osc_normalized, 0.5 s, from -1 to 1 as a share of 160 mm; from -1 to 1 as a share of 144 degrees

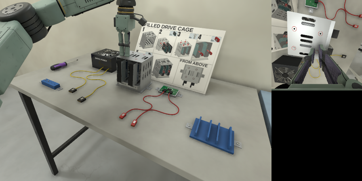R 796 -33 170, 0 0 -100, -100 -7 0, 12. Base. Camera 202 -330 368, 80 32 -51, 40 -92 4

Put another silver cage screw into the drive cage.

[-0.186, 0.394, 0.106, 0.000, -0.001, 0.032, 0.80, 0.000, 0.000, 0.000]
